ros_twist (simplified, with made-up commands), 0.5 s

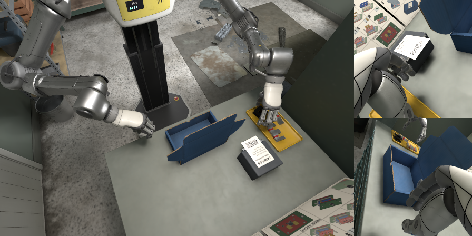R 519 -205 132, 11 10 -99, 46 87 14, 24, tips 15 30 134, 25 70 135, 7 71 135, -11 71 131. L 646 284 100, -1 0 -100, -88 48 1, 85, tips 10 -1 134, 25 -102 136, 6 -102 135, -11 -102 131. Base. Camera 876 -201 766, -47 19 -86, 43 90 -3

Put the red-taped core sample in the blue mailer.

right_twist: {linear: {x: 0.000, y: 0.000, z: 0.000}, angular: {x: 0.00, y: 0.00, z: 0.00}}
right_gripper: {position: 0.024}
right_thumb: {thumb_x: 0.000, thumb_y: 0.000, thumb_z: 0.000}
right_index: {index_x: 0.000, index_y: 0.000, index_z: 0.000}
right_middle: {middle_x: 0.000, middle_y: 0.000, middle_z: 0.000}
right_ring: {ring_x: 0.000, ring_y: 0.000, ring_z: 0.000}
left_twist: {linear: {x: 0.145, y: 0.085, z: -0.048}, angular: {x: 0.01, y: -0.01, z: 0.64}}
left_gripper: {position: 0.095}
left_thumb: {thumb_x: -0.001, thumb_y: 0.004, thumb_z: 0.000}
left_index: {index_x: 0.000, index_y: -0.003, index_z: 0.000}
left_middle: {middle_x: 0.000, middle_y: -0.003, middle_z: 0.000}
left_ring: {ring_x: 0.000, ring_y: -0.003, ring_z: 0.000}
cmd_vel: {linear: {x: 0.000, y: 0.000}, angular: {z: 0.000}}
